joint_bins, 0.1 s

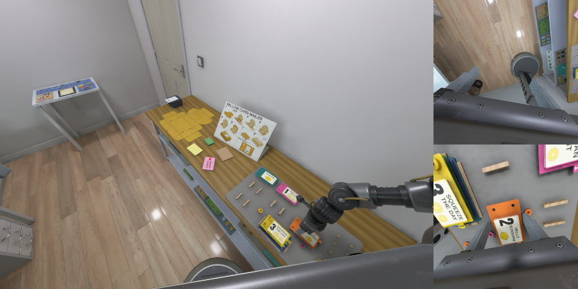R joints 54 69 -110 111 -41 -29 -91, 278 -440 59, 0 0 -100, 55 -84 0, 71. L joints -1 134 11 121 -71 41 134, 349 468 570, 0 0 -100, 0 -100 0, 110. Torso joints 923. Base. Head -7 46. Camera 130 -10 820, 69 -9 -72, -12 -99 0

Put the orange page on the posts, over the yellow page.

128 128 128 127 129 128 128 164 128 128 128 128 128 128 128 255 128 128 128 128 128 128
